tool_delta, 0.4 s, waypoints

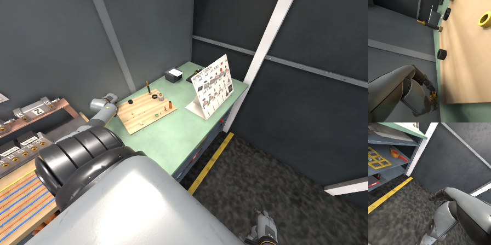R 307 710 -16, 0 100 1, 64 -1 77, 96, tips 17 -13 122, 29 106 123, 6 107 125, -18 107 121. L -520 621 674, -48 78 41, -38 24 -89, 12, tips 15 -23 123, 24 -58 125, 6 -45 64, -14 -43 57. Base. Head 40 52. Camera 1459, 0 78 62, 100 0 0

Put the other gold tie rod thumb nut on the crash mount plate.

R500500500t500500500i500500500m500500500r500500500 L510496463489487505488t502492499i499507498m500500500r500500500 B500500500
